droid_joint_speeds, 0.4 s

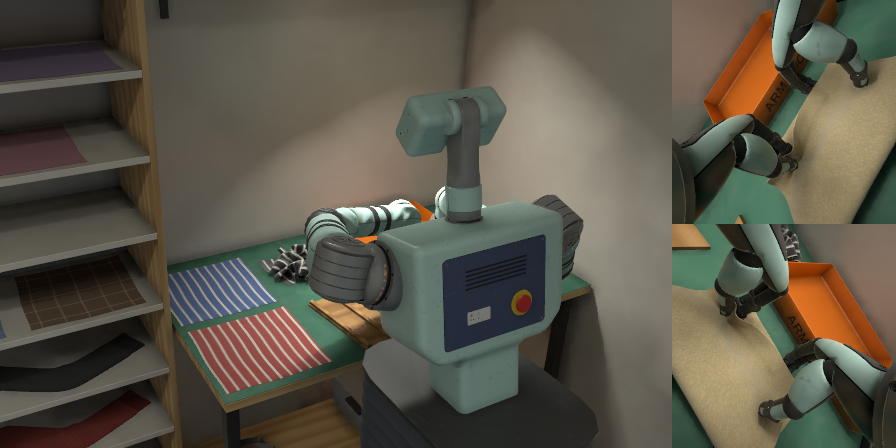R joints 33 43 -14 102 79 -109 49, 508 -281 30, -28 -7 -96, 93 25 -29, 51, tips 12 7 104, 18 71 105, 4 71 105. L joints 92 0 -83 57 83 -79 92, 504 -172 29, -23 5 -97, -94 23 23, 0, tips 12 -33 105, 19 -41 105, 4 -37 105. Torso joints 197. Base. Camera -899 811 1013, 78 -44 -44, -49 -87 2

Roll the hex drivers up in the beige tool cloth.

[-0.01, 0.02, 0.04, 0.02, -0.01, 0.04, -0.03, 0.37, 0.000, 0.000, 0.000, 0.000, 0.000, 0.000, 0.000, 0.000, 0.000, 0.00, 0.00, 0.00, 0.00, 0.00, 0.00, 0.00, 1.00, 0.000, 0.000, 0.000, 0.000, 0.000, 0.000, 0.000, 0.000, 0.000, 0.000, 0.000, 0.000, 0.000]
